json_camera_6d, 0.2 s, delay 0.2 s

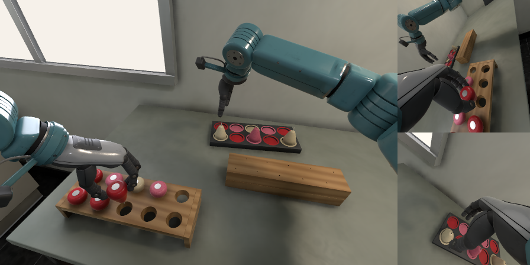R 74 -82 593, -14 81 57, 23 -53 81, 66, tips 15 6 125, 21 87 125, 4 87 126. L -163 111 376, 1 79 62, -85 34 -41, 33, tips 15 -21 124, 24 -69 125, 6 -69 125. Base. Head -16 38. Camera 441, 0 -79 -61
{"right": {"position": [0.074, -0.082, 0.593], "rotation": [-0.963, -0.245, 0.108, 0.227, -0.534, 0.814], "gripper": 0.066, "thumb": [0.015, 0.006, 0.125], "index": [0.021, 0.087, 0.125], "middle": [0.004, 0.087, 0.126]}, "left": {"position": [-0.163, 0.111, 0.376], "rotation": [0.533, 0.520, -0.667, -0.846, 0.336, -0.414], "gripper": 0.033, "thumb": [0.015, -0.021, 0.124], "index": [0.024, -0.069, 0.125], "middle": [0.006, -0.069, 0.125]}, "base": [0.000, 0.000, 0.000], "head": [-0.281, 0.662]}

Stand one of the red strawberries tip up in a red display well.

{"right": {"position": [0.075, -0.098, 0.566], "rotation": [-0.884, -0.467, 0.025, 0.230, -0.388, 0.893], "gripper": 0.067, "thumb": [0.015, 0.006, 0.125], "index": [0.021, 0.087, 0.125], "middle": [0.004, 0.088, 0.126]}, "left": {"position": [-0.139, 0.031, 0.355], "rotation": [0.566, 0.398, -0.722, -0.796, 0.492, -0.352], "gripper": 0.018, "thumb": [0.016, -0.038, 0.121], "index": [0.023, -0.061, 0.123], "middle": [0.006, -0.061, 0.123]}, "base": [0.000, 0.000, 0.000], "head": [-0.283, 0.660]}
